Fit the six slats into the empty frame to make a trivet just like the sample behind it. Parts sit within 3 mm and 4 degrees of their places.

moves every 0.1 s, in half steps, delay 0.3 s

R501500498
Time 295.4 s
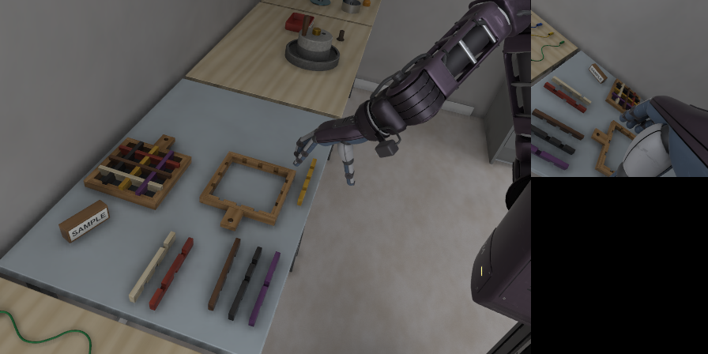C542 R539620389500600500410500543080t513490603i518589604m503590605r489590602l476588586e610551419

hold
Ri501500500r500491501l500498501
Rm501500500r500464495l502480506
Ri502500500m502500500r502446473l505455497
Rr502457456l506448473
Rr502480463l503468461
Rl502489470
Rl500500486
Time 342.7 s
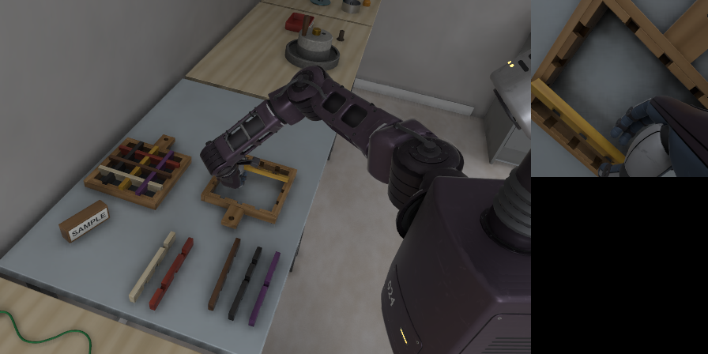C542 R504688465530525592495597475028t513518604i520559605m505559605r492534555l482533550e537608434

R472486391439494513500
R471492389437494512500
R469494388436494514500
R471496389436494514500
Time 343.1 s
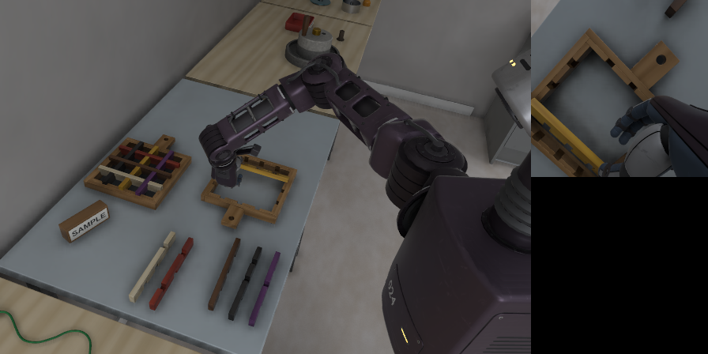C542 R501681452525548584490587453030t513518605i520560605m505561605r492534555l482533550e543602437

R471496389433494515500
R469498388432494512500
R469498388432494512500
R470500391433492510500
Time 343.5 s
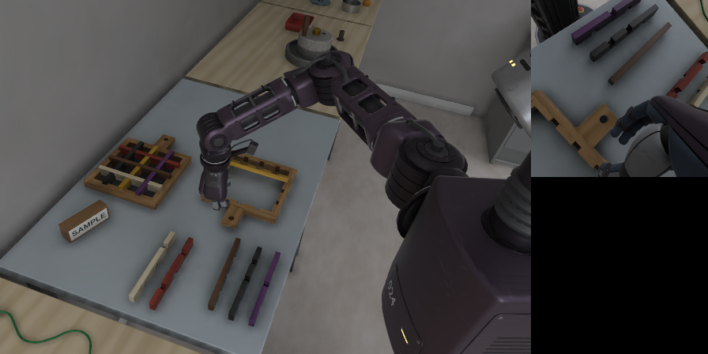C542 R494680429515582555487557419030t513518605i520560605m505561605r492534555l482533550e545602438

R470500391433494510500e469524485
R468502390433494510500e463532480
R468504390433494510500
R469506397438494510500e465566470
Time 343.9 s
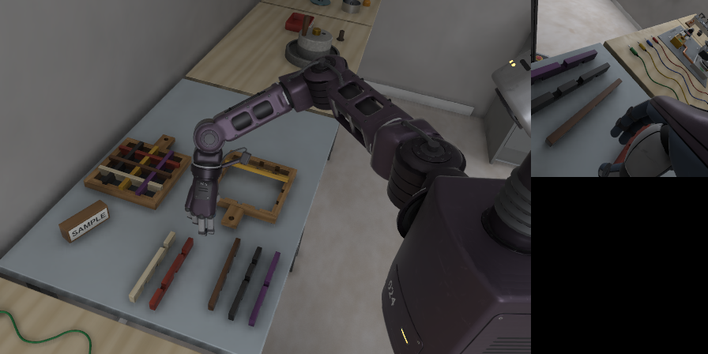C542 R488680405506599511489512401030t513518605i520560605m505561605r492534555l482533550e542604437

R477518414447496508500e473576467
R485526435461498503500e481574466
R493520463479500501500
R500508487493500501500
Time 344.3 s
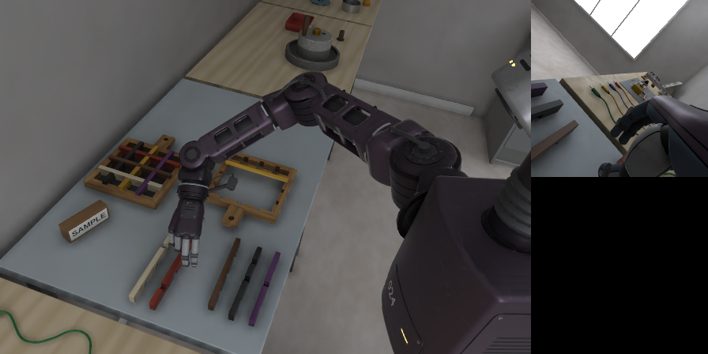C542 R482680384500596471494471405030t513518605i520560605m505561605r492534555l482533550e534613432

hold
hold
hold
B499496498
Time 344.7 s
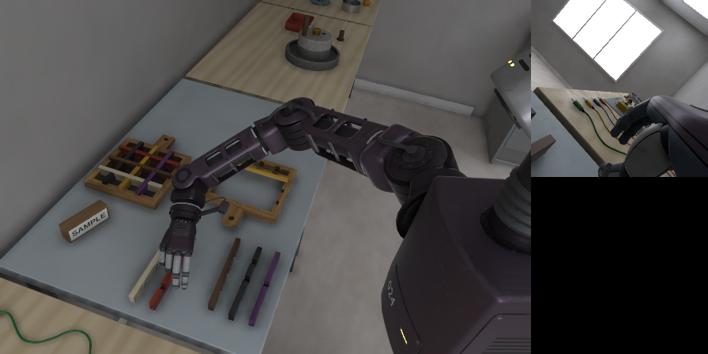C542 R478684372498586449496449414030t513518605i520560605m505561605r492534555l482533550e531623427

B496488493
B494478488
B491469484
B489462480
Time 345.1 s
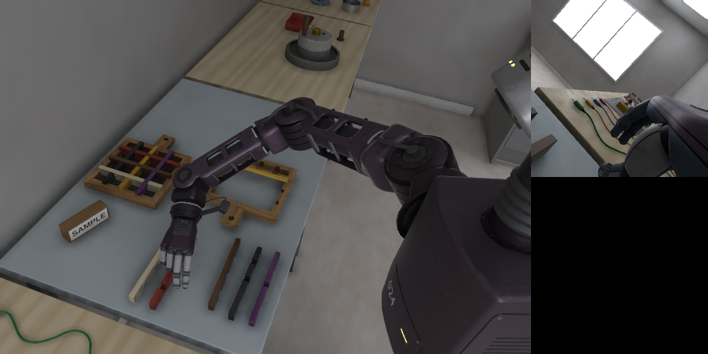C542 R478684372498586449496449414030t513518605i520560605m505561605r492534555l482533550e532623428

B486455476
B485451474
B483447472
B483444470
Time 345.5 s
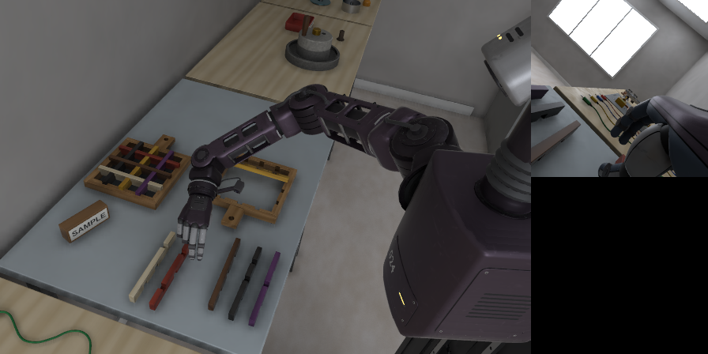C542 R485684393495586449492449414030t513518605i520560605m505561605r492534555l482533550e539623442

B482442468
B482443469
B482444470
B484448472
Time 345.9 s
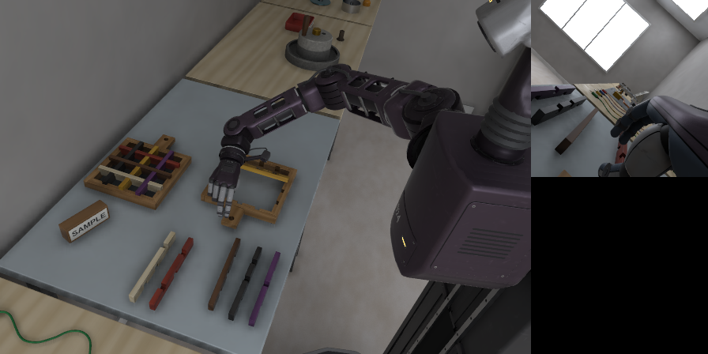C542 R496684421492586450485449415030t513518605i520560605m505561605r492534555l482533550e556623469

B485451474
B487458477
B490464481
B492472485
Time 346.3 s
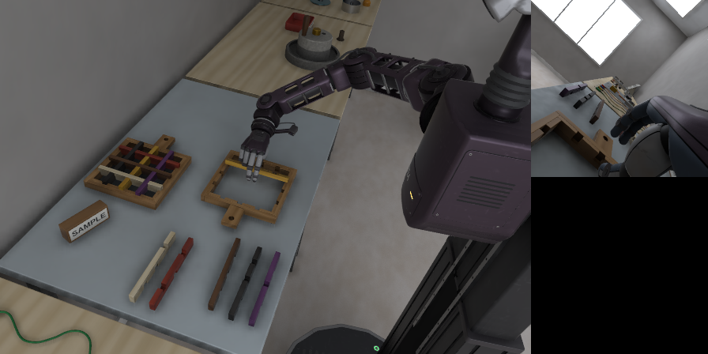C542 R513684457486586451477449417030t513518605i520560605m505561605r492534555l482533550e575623495

B494480490
B497490494
hold
hold
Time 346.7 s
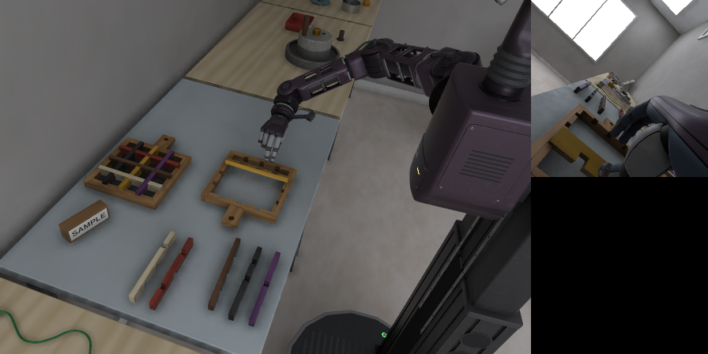C542 R523684473484586452473449418030t513518605i520560605m505561605r492534555l482533550e589623512

hold
hold
hold
hold
